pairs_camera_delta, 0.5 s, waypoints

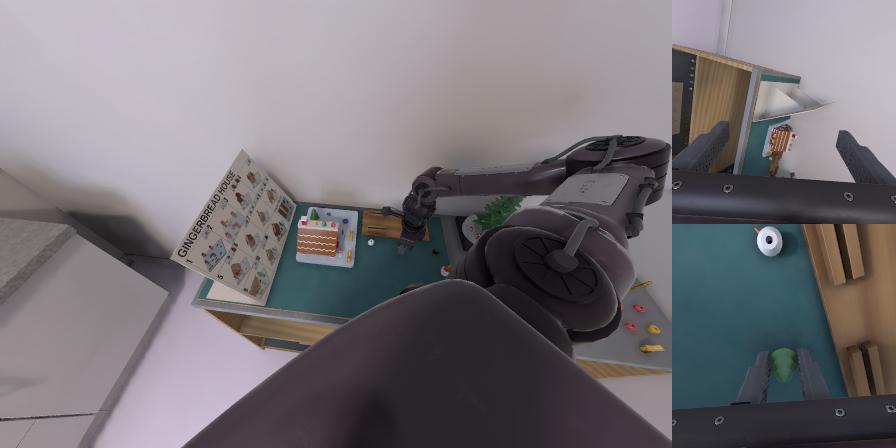R 231 80 779, 0 61 79, 38 -73 57, 27. L -476 354 164, 3 -37 93, -9 -92 -37, 110. Base. Head -38 52. Camera 712, 0 -61 -79

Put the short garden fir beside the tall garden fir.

R: position x=-78 y=-69 z=-4 rotation rx=+0.0 ry=-0.2 rz=+0.1 grip=-27 | L: position x=+0 y=+0 z=+0 | base forward=+0 left=+0 turn_left=+0.0
